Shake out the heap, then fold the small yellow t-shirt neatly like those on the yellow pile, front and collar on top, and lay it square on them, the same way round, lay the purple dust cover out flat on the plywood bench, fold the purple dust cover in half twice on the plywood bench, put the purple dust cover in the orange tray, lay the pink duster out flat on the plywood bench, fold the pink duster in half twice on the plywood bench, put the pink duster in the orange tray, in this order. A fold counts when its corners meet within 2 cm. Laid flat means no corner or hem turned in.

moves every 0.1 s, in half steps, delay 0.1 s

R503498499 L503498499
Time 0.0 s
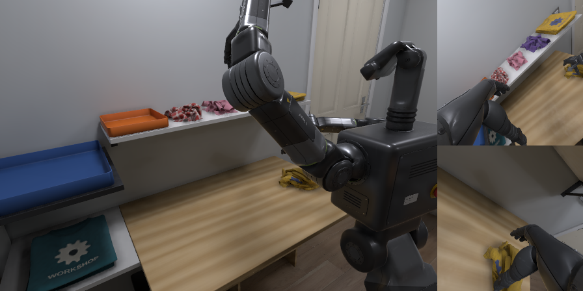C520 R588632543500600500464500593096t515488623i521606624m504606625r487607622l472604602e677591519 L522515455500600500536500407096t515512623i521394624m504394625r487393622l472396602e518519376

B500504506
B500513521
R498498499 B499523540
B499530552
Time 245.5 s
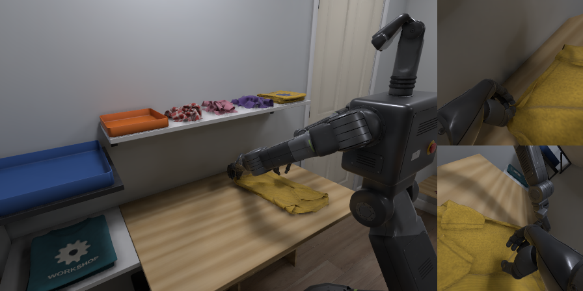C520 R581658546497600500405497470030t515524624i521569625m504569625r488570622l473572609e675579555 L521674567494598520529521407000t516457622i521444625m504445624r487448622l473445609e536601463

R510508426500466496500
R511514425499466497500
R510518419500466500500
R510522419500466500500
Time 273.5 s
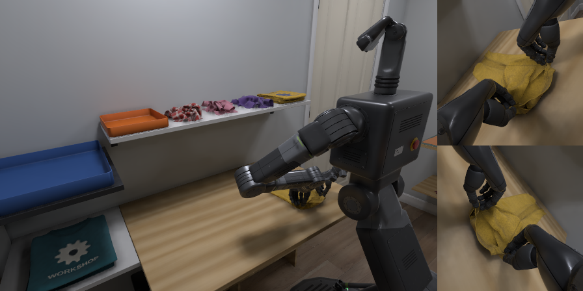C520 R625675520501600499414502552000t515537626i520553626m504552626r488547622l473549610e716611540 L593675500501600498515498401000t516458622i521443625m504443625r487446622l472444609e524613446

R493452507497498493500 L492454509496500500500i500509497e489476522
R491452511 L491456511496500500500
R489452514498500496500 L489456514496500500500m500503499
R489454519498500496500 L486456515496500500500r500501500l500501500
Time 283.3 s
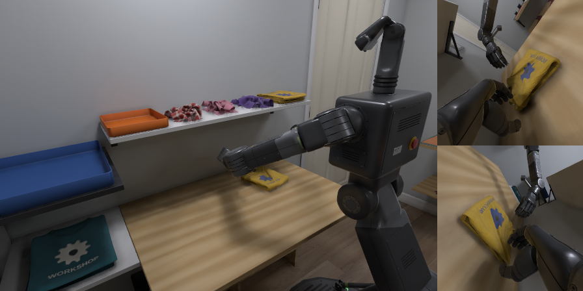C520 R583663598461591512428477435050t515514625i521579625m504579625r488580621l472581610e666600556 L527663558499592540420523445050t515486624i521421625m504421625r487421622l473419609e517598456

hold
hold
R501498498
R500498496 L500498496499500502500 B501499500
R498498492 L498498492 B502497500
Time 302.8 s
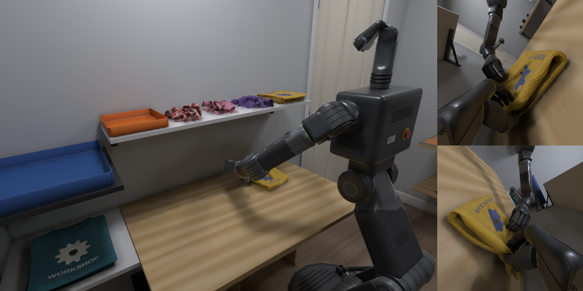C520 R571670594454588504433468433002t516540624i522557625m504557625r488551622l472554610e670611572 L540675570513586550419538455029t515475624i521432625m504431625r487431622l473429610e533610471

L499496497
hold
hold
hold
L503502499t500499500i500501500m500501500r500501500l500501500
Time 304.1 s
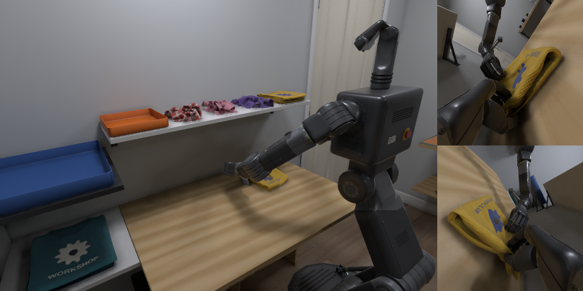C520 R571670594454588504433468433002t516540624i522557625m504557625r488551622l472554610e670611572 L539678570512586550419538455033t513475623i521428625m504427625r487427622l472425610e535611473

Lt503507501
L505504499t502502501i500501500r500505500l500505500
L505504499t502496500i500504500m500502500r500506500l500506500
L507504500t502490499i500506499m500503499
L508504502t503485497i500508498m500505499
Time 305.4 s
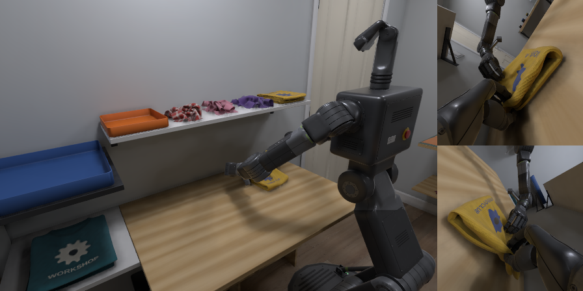C520 R571670594454588504433468433002t516540624i522557625m504557625r488551622l472554610e670611572 L541679571513586550419538455012t515464622i521437624m504435624r487438622l472436610e536612473

L506502501t501492498i500505499m500503499r500502500l500502500
L506502501t501492498i500505499
Lm500502500
Li500505499m500503500r500502500l500502500
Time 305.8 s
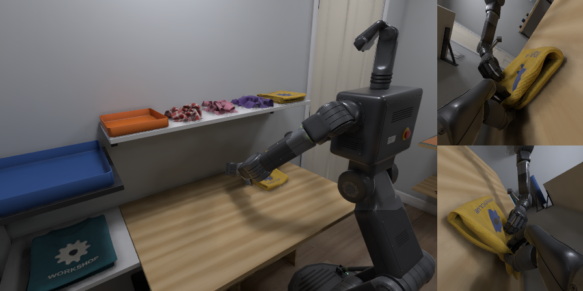C520 R571670594454588504433468433002t516540624i522557625m504557625r488551622l472554610e670611572 L542679571513585550419539455005t515459621i521440624m504438624r487440622l472438610e536613474

Lt502494498
Lt502493498i500506499r500502500
Lm500503500l500501500
Lm500503499r500502500l500501500
Lt502492497i499507498m500504499l500502500
Lt502491497r500502500
hold
Li500507498
Ll500501500
hold
Lr500501500
hold
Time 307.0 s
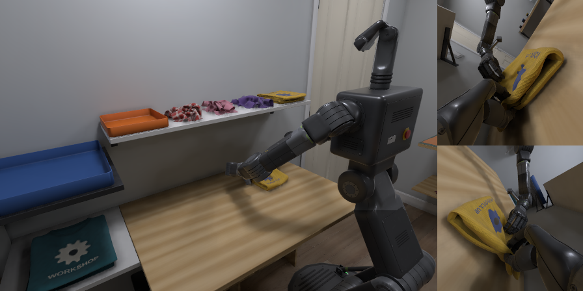C520 R571670594454588504433468433002t516540624i522557625m504557625r488551622l472554610e670611572 L542679572513585550419539455003t515459622i521441625m504441624r487444622l472443610e536613474

Li500508498
hold
L504496498m501503499
L504488498t502490497m501504499
L501476498r501501500l500501500
L498464496t501492498i500507498
L496456495t501497499i500505498m500502499r500502500
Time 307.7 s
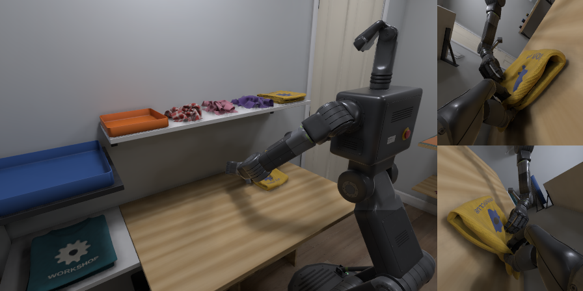C520 R571670594454588504433468433002t516540624i522557625m504557625r488551622l472554610e670611572 L542677571513586550419538455002t515459622i521441625m505441625r487444622l472443610e535612472

L496460495t500498500i500504499m500502500l501501500
L499474497i499504499
L501488498
Li499504499r500502499l500501500
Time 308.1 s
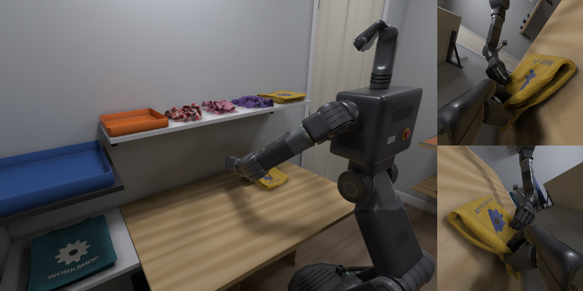C520 R571670594454588504433468433002t516540624i522557625m504557625r488551622l472554610e670611572 L541670571512586550419538455003t515460623i521442625m505442625r487446622l473444610e532609469

Lt501496499i500505499m500502499
Ll500501500
hold
Lt500495498m500503499l500501500
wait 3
L501504503493496507500
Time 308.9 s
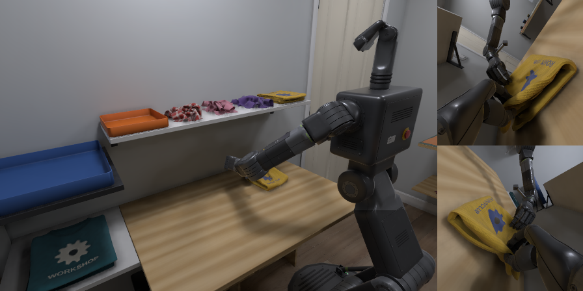C520 R571670594454588504433468433002t516540624i522557625m504557625r488551622l472554610e670611572 L541670571513586550419538455003t515461623i521443626m504443625r487447621l473446610e532609469

L500512504487494513500
L497514505483492516500
L498514503483492516500
L499506502
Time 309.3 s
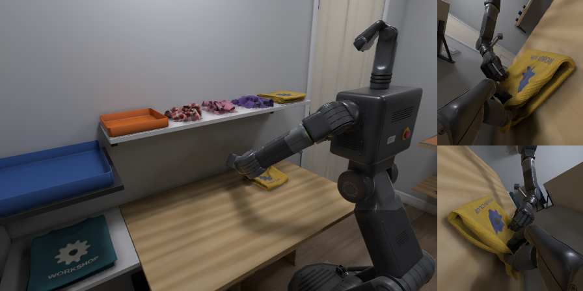C520 R571670594454588504433468433002t516540624i522557625m504557625r488551622l472554610e670611572 L540673571503591542419527448003t515461623i521443626m504443625r487447621l473446610e531607470

L503500499497498505500
L501498498
hold
hold
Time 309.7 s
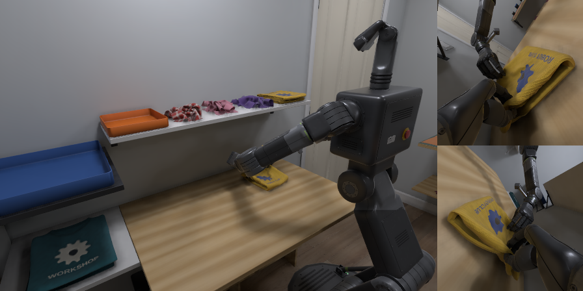C520 R571670594454588504433468433002t516540624i522557625m504557625r488551622l472554610e670611572 L540674571499592540419523447003t515461623i521443626m504443625r487447621l473446610e530605471

L503498502499500502500t500495499m500501500l500499500
L502500504496498502500t500499500i500501499m500499500r500497500l500496500
L501500505t500507501i500495500m500494500r500491500l499491500e497490512
L501500505496498502500t500505501i500498500m500498500r500493500l500494500
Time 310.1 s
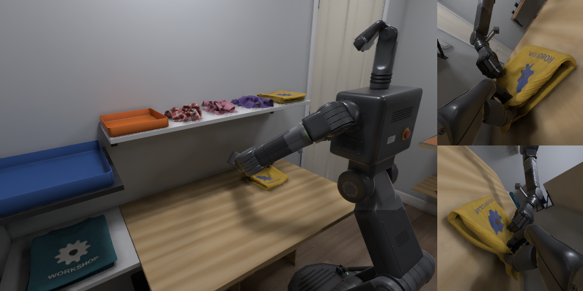C520 R571670594454588504433468433002t516540624i522557625m504557625r488551622l472554610e670611572 L540674572498592538419521446004t515461624i521442625m504442625r487446621l473444610e530605472

L501498505t500511500i500492500m499493500r500490500l500491500
L503498507498498503500t500504500i500498500m500499500r500497500l500496500
L501500505498500503500t500507500i500493500m500494500r500493500l500492500
L503498507498500503500t500501500i500498500m500498500r500498500l500497500
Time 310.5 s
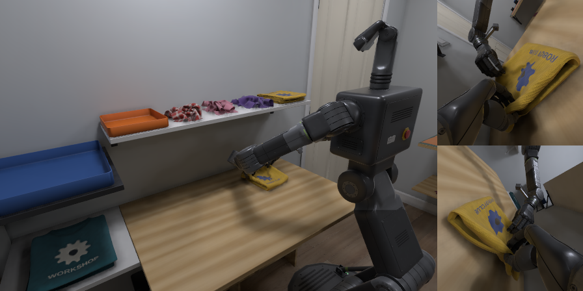C520 R571670594454588504433468433002t516540624i522557625m504557625r488551622l472554610e670611572 L539674573496593537419519444019t515470624i521437625m504437625r487437621l472435610e529603474

L501498505496498502500t500507500i500493500m500493500r500493500l500493500
L501498505496498502500t500502500i500498500m500498500r500498500l500498500
L501500505498498503500t500507500i500494500m500493500r500493500l500494500
L501500505498498503500t500502500i500498500m500498500r500498500l500498500
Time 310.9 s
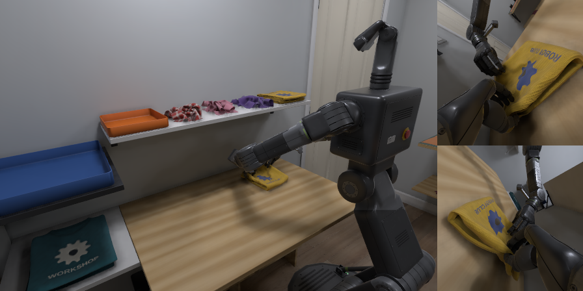C520 R571670594454588504433468433002t516540624i522557625m504557625r488551622l472554610e670611572 L539675574495594535419516443029t515475624i521431625m504431625r487431621l472429610e530603476

L501498505496498502500t500507500i500493500m500493500r500493500l500493500
L501498505496500502500
hold
L502498501499500502500
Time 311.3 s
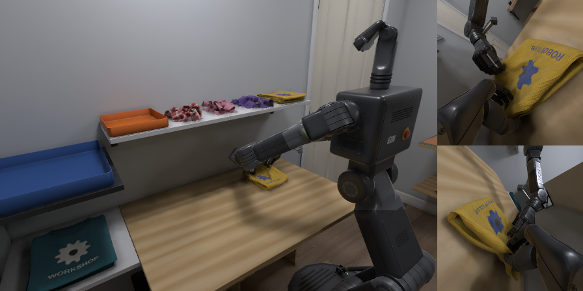C520 R571670594454588504433468433002t516540624i522557625m504557625r488551622l472554610e670611572 L539675576493594533419514442042t515481624i521425625m504425625r487424621l472422610e530602478

L503498499
hold
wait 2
Li500501500m500501500r501501500l500501500
L501508498
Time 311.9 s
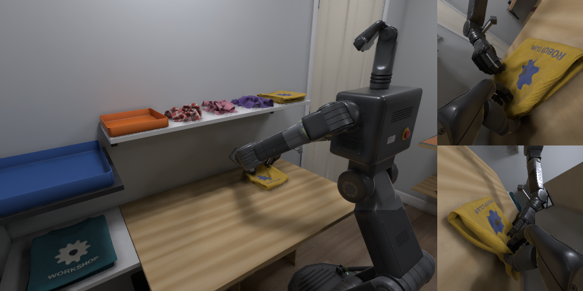C520 R571670594454588504433468433002t516540624i522557625m504557625r488551622l472554610e670611572 L539675576492594532419513442043t515482624i521424625m504424625r487424621l472422610e530602478

L501518498t500499500
L503522499
L502520501
L503516499
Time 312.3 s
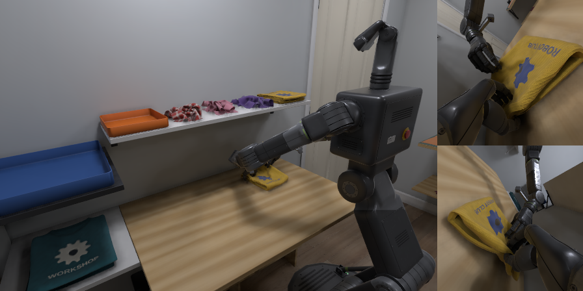C520 R571670594454588504433468433002t516540624i522557625m504557625r488551622l472554610e670611572 L539678576492594532419513442042t515482624i521425625m504425625r488424621l472422610e531604479

L502514497
L501510498
L501506498t502501501
Lm500499500
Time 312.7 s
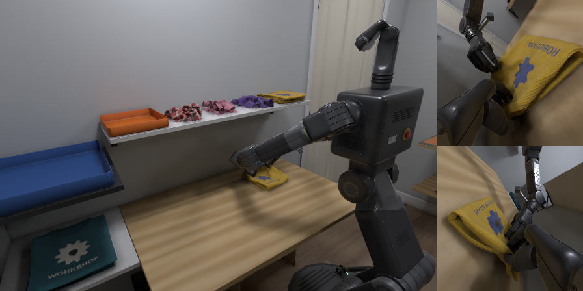C520 R571669594454588504433468433002t516540624i522557625m504557625r488551622l472554610e670611572 L539679576492594532420513442041t514481624i521425625m504425625r488424621l472422610e532604480

hold
Li499500500
L503506499t501498500i500502500m500502500r500502500l500501500
L504504500t501494499i500503500m500501500r500506500l500506500
L506504501t502487497i500506499m500503499
L508504502t502481496i500509498m500504499
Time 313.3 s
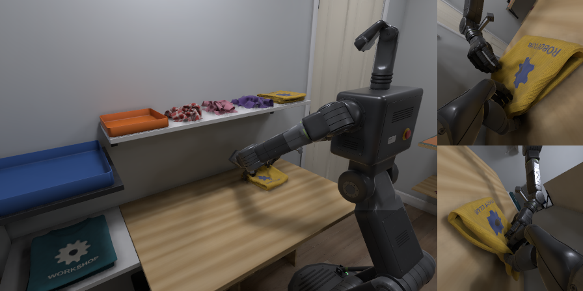C520 R571669594454588504433468433002t516540624i522557625m504557625r488551622l472554610e670611572 L539678576492594532419513442040t514481624i521426625m504426625r488427621l472424610e532604480

L506504501i500509498m500505499r500502500l500503500
L507504500t501491498r500502500
L505504499t500495499i500507499m500504500r500503500l500503500
L504506500t500495499r500504500l501503500
